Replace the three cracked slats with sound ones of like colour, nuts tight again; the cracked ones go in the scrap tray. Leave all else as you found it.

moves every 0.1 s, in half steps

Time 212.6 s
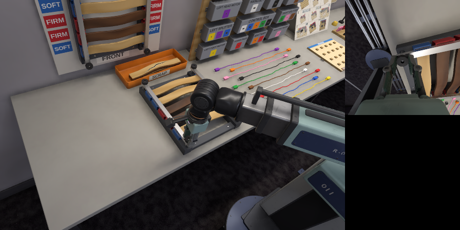C550 R542667363500600500476500597028e565607353

R500500500500648500500
R500500500500646500500
R500500500500646500500
R500500500500646500500
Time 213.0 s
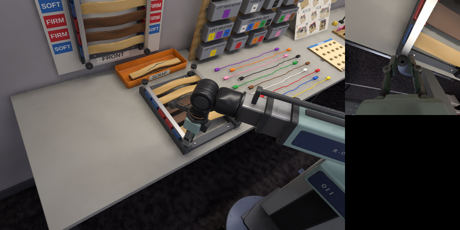C550 R542667363500600500561500579028e565607353

R500500500500648500500
R500500500500648500500
R500500500500646500500
R500500500500646500500
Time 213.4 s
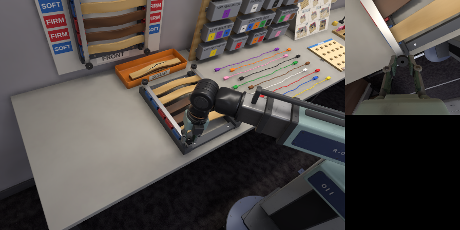C550 R542667363500600500600500501028e565607353

R500500500500646500500
R500500500500648500500
R500500500500648500500
R500500500500646500500
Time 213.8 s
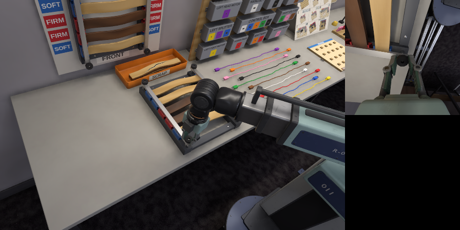C550 R543667363500600500563500422028e565607353

R500500500500646500500
R500500500500638500500
R500500500500598500500
hold
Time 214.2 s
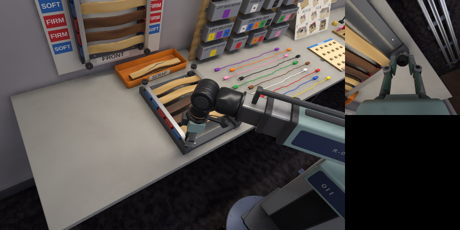C550 R543667363500600500487500401028e565607353

hold
hold
hold
R500500500500488500510
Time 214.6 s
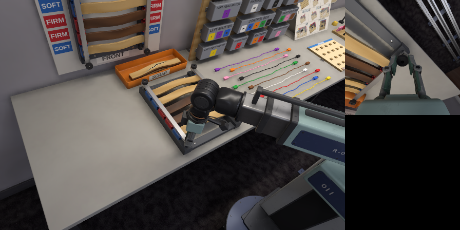C550 R543667363500600500481500402028e565607353

R500500500500470500500
R500500500500430500500
R500500500500392500500
R500500500500366500500
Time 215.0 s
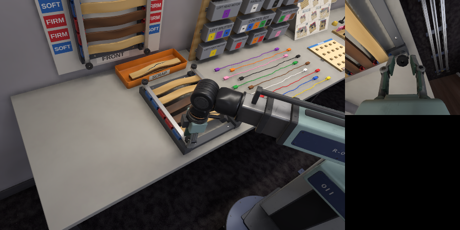C550 R543667363500600500517500401039e565607353

R500500500500356500500
R500500500500354500500
R500500500500354500500
R500500500500354500500
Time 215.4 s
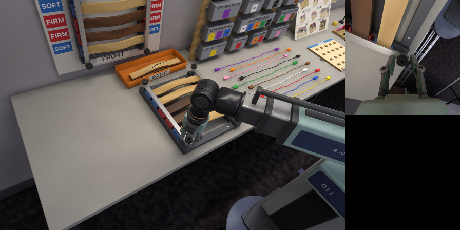C550 R543667363500600500592500460039e565607353

R500500500500354500500
R500500500500352500500
R500500500500352500500
R500500500500354500500
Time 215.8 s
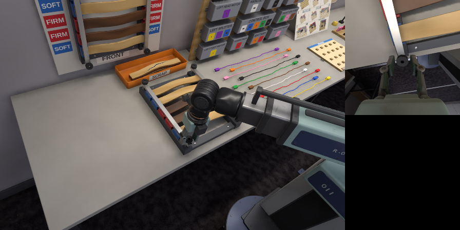C550 R543667363500600500588500548039e565607353

R500500500500354500500
R500500500500354500500
R500500500500354500500
R500500500500354500500
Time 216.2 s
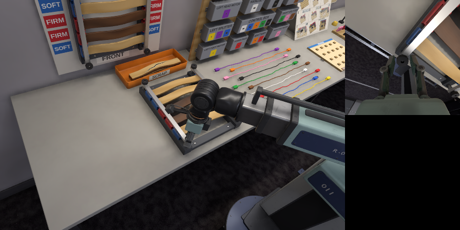C550 R543667363500600500518500598039e565607353

R500500500500352500500
R500500500500352500500
R500500500500354500500
R500500500500354500500
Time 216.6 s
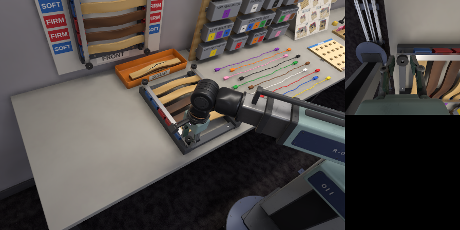C550 R543667363500600500434500575039e565607353

R500500500500354500500
R500500500500354500500
R500500500500354500500
R500500500500352500500
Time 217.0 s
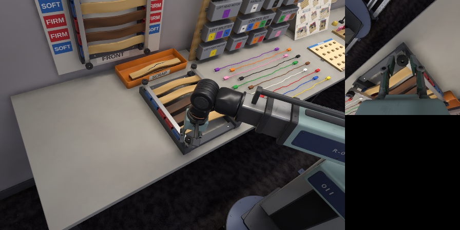C550 R543667363500600500400500496039e565607353

R500500500500360500500
R500500500500402500500
hold
hold
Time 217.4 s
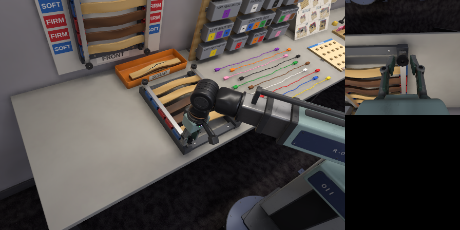C550 R543667363500600500417500445039e565607353

hold
hold
R500500500500512500461
R500500500500530500500
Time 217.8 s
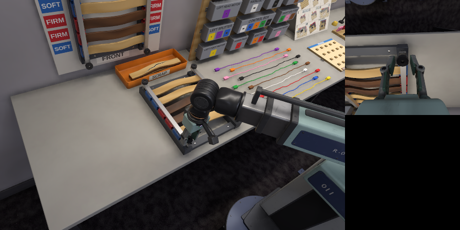C550 R543667363500600500415500448033e565607353

R500500500500570500500
R500500500500608500500
R500500500500634500500
R500500500500644500500
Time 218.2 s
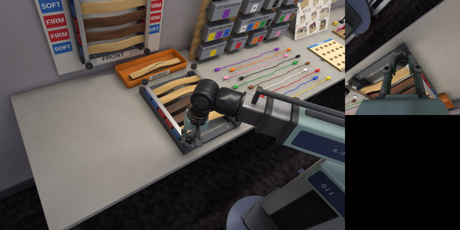C550 R543667363500600500400500510028e565607353

R500500500500646500500
R500500500500648500500
R500500500500648500500
R500500500500648500500
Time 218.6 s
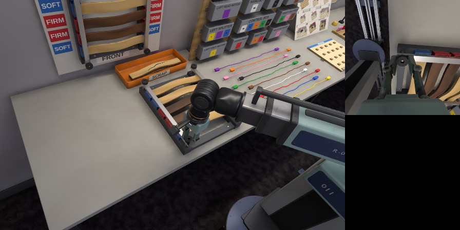C550 R542667363500600500446500584028e565607353

R500500500500646500500
R500500500500646500500
R500500500500646500500
R500500500500646500500
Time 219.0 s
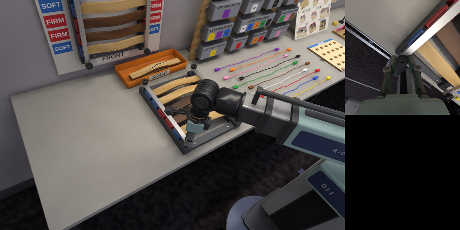C550 R542667363500600500532500595028e565607353

R500500500500648500500
R500500500500648500500
R500500500500648500500
R500500500500646500500
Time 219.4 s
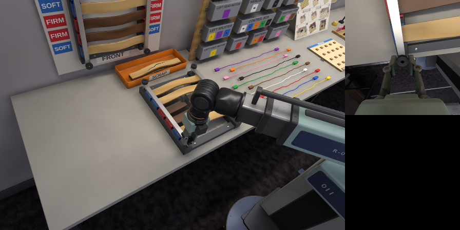C550 R543667363500600500594500534028e565607353

R500500500500646500500
R500500500500646500500
R500500500500646500500
R500500500500648500500
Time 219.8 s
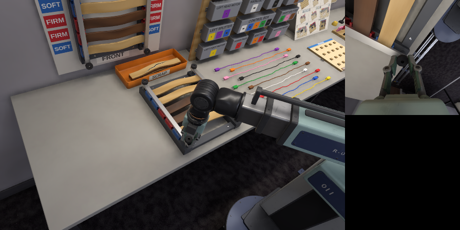C550 R543667363500600500591500458028e565607353

R500500500500648500500
R500500500500648500500
R500500500500646500500
R500500500500638500500
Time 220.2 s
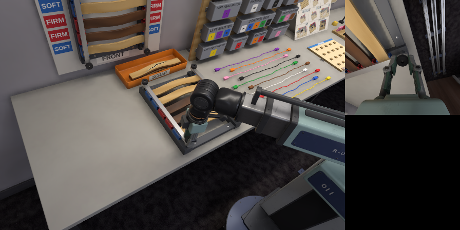C550 R543667363500600500512500401028e565608353

R500500500500596500500
R500500500500550500500
hold
hold
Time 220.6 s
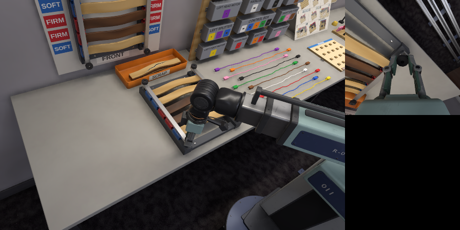C550 R543667363500600500480500402028e565608353

hold
R500500500500488500511
R500500500500470500500
R500500500500430500500
R500500500500390500500
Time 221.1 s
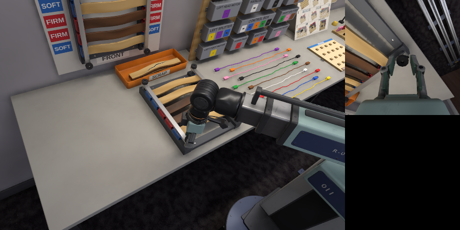C550 R543667363500600500498500400039e565608353

R500500500500364500500
R500500500500356500500
R500500500500354500500
R500500500500354500500
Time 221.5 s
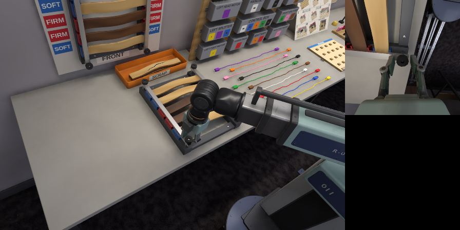C550 R543667363500600500574500432039e565608353

R500500500500354500500
R500500500500354500500
R500500500500354500500
R500500500500352500500
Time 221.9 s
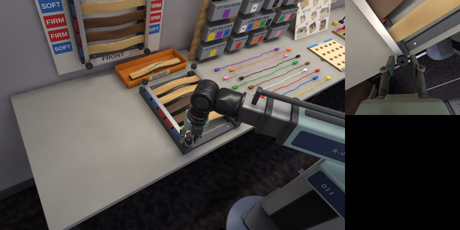C550 R543667363500600500599500515039e565608353

R500500500500352500500
R500500500500354500500
R500500500500354500500
R500500500500354500500
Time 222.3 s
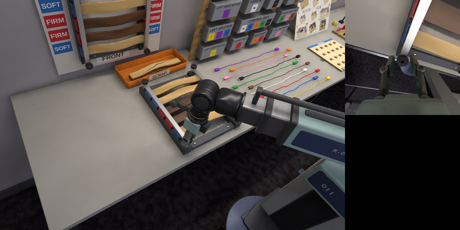C550 R543667363500600500550500587039e565608353

R500500500500352500500
R500500500500354500500
R500500500502354500500
R500500500502354500500
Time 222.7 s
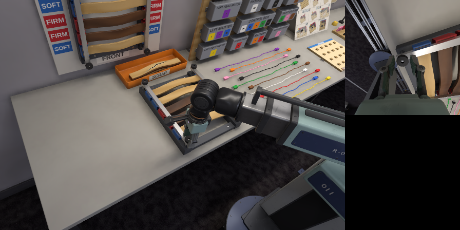C550 R543667363500600500463500593039e565608353

R500500500500352500500
R500500500500352500500
R500500500500354500500
R500500500500354500500
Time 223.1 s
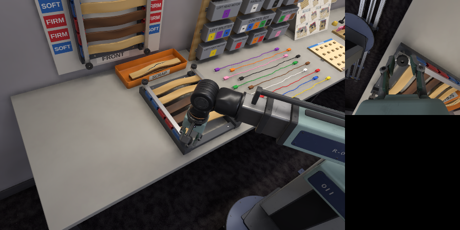C550 R543667363500600500408500539039e565608353

R500500500500354500500
R500500500500362500500
R500500500500404500500
R500500500500450500500
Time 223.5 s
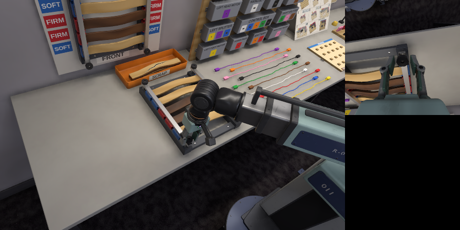C550 R543667363500600500413500450039e565608353

hold
hold
hold
R500500500500512500461
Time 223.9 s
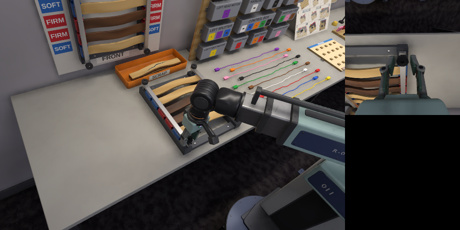C550 R543667363500600500417500444039e565608353

R500500500500530500500
R500500500500572500500
R500500500500610500500
R500500500500636500500
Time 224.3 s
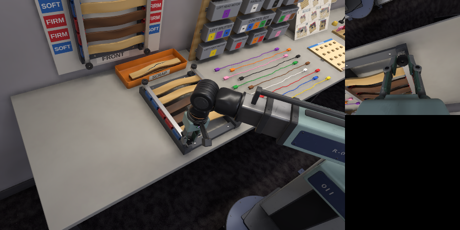C550 R543667363500600500405500468028e565608353

R500500500500644500500
R500500500500646500500
R500500500500646500500
R500500500500646500500
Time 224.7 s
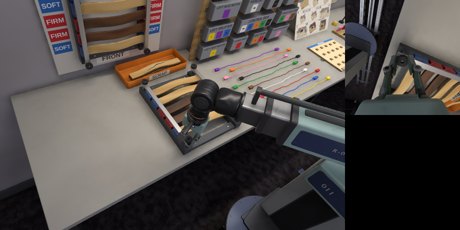C550 R543667363500600500421500561027e565608353

R500500500500646500500
R500500500500648500500
R500500500500648500500
R500500500500646500500
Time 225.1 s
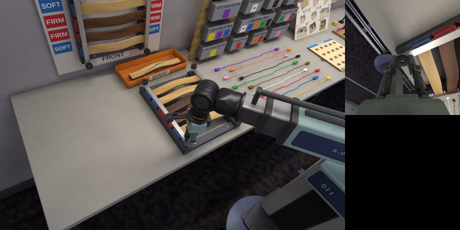C550 R543667363500600500499500600027e565608353

R500500500500646500500
R500500500500646500500
R500500500500648500500
R500500500500648500500
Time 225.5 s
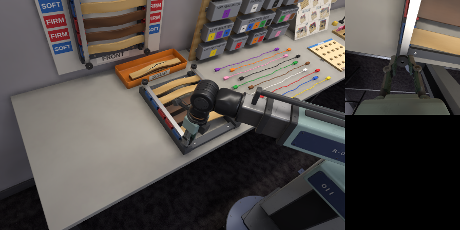C550 R543667363500600500577500563027e565608353

R500500500500648500500
R500500500500646500500
R500500500500646500500
R500500500500646500500
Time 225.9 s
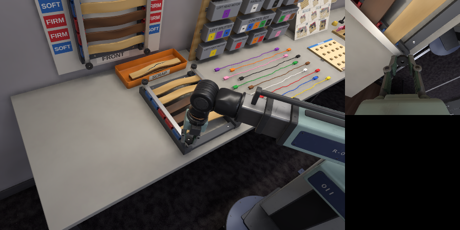C550 R543667363500600500599500490027e565608353

R500500500500646500500
R500500500500648500500
R500500500500648500500
R500500500500648500500
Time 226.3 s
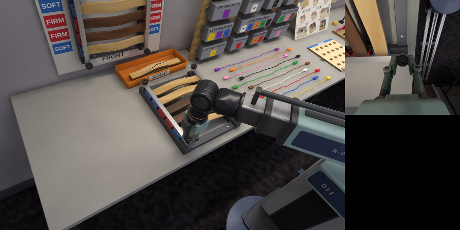C550 R542667363500600500544500410027e565608353

R500500500500638500500
R500500500500596500500
R500500500500550500500
hold
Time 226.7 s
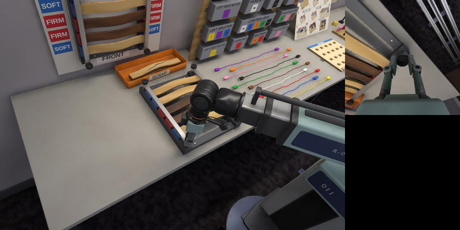C550 R542667363500600500482500402027e565608353

hold
hold
R500500500500492500512
R500500500500478500500
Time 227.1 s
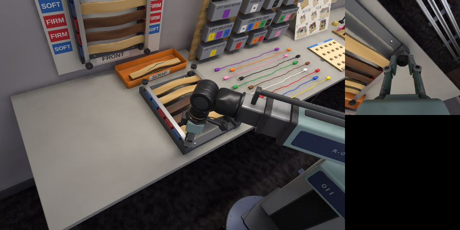C550 R542667363500600500482500402027e565608353

R500500500500440500500
R500500500500402500500
R500500500500376500500
R500500500500366500500
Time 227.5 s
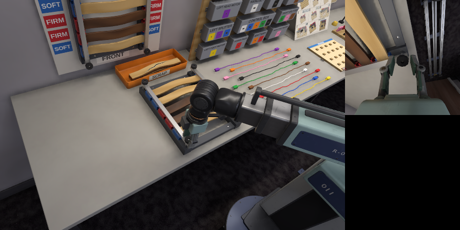C550 R542667363500600500540500408039e565608353

R500500500500362500500
R500500500500362500500
R500500500500362500500
R500500500500362500500
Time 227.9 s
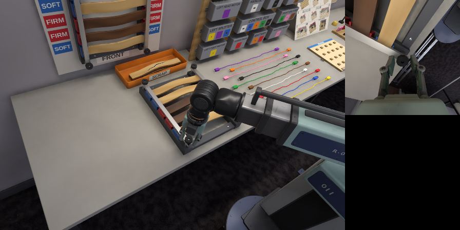C550 R542667363500600500595500469039e565608353

R500500500500362500500
R500500500500362500500
R500500500500362500500
R500500500500362500500
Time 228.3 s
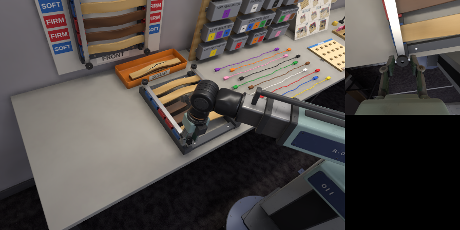C550 R543667363500600500586500551039e565608353

R500500500500362500500
R500500500500362500500
R500500500500362500500
R500500500500362500500
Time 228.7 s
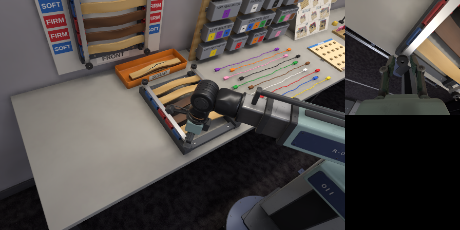C550 R543667363500600500519500598039e565608353

R500500500500362500500
R500500500500362500500
R500500500500362500500
R500500500500362500500
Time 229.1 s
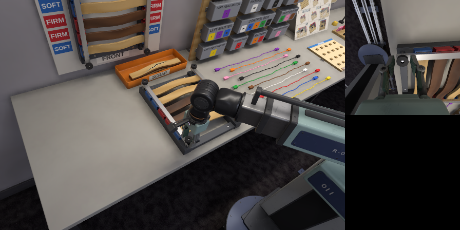C550 R543667363500600500439500579039e565608353

R500500500502362500500
R500500500502370500500
R500500500500410500500
R500500500500454500500
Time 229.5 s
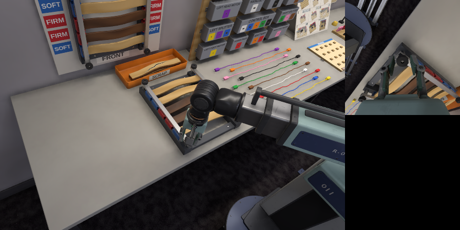C550 R543667363500600500403500526039e565608353

hold
hold
hold
R500500500500506500461
R500500500500520500500
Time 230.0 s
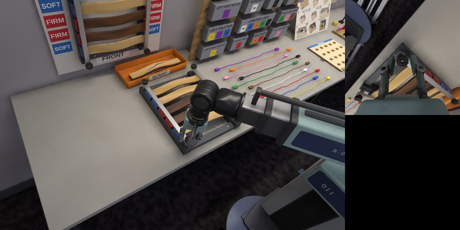C550 R543667363500600500402500520039e565608353

R500500500500556500500
R500500500500594500500
R500500500500620500500
R500500500500628500500
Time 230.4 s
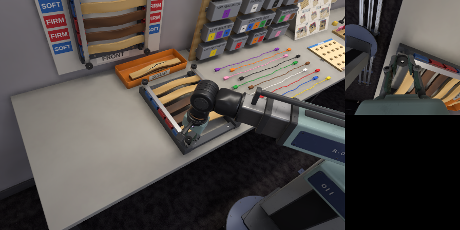C550 R542667363500600500422500563027e565608353

R500500500500630500500
R500500500500632500500
R500500500500632500500
R500500500500632500500
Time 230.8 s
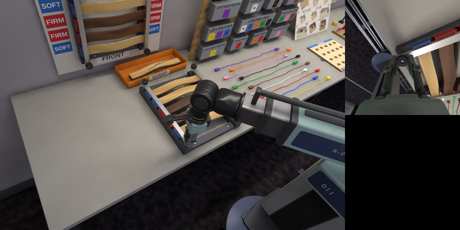C550 R542667363500600500491500600027e565608353

R500500500500632500500
R500500500500632500500
R500500500500632500500
R500500500500632500500
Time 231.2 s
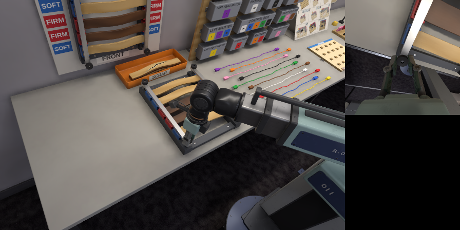C550 R542668363500600500566500575027e565608353

R500500500500630500500
R500500500500630500500
R500500500500632500500
R500500500500624500500
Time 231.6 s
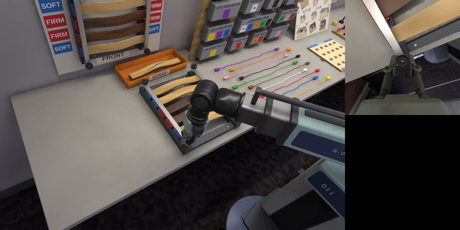C550 R542668363500600500599500515027e565608353

R500500500500588500500
hold
hold
hold
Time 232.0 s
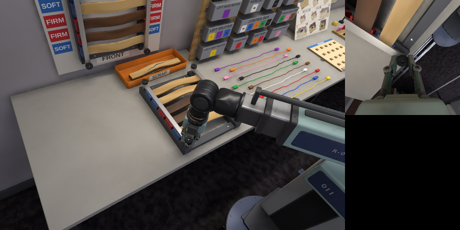C550 R543668363500600500595500467027e565608353

hold
R500500500500538500500
R500500500500568500500
R500500500500564500500
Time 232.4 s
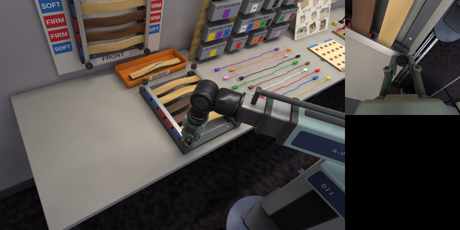C550 R543668363500600500587500451027e565608353

hold
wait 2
R500500500500504500500
hold
hold
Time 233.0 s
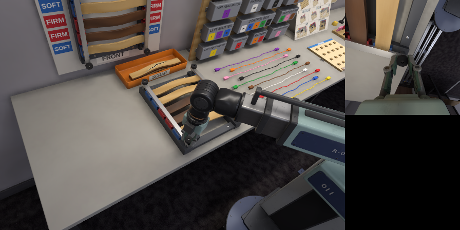C550 R543668363500600500579500439027e565608353

R500500500500502500533
hold
hold
hold
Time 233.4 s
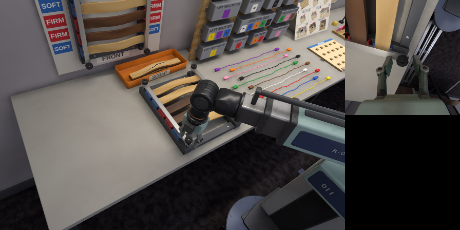C550 R543668363500600500579500439060e565608353

hold
hold
R500498500
R500486500
R500472500
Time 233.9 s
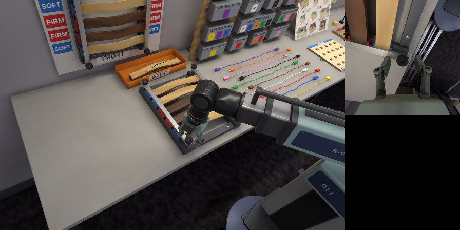C550 R542667363500600500579500438060e565607353

R500448500
R500430500
R500416500
R500416500
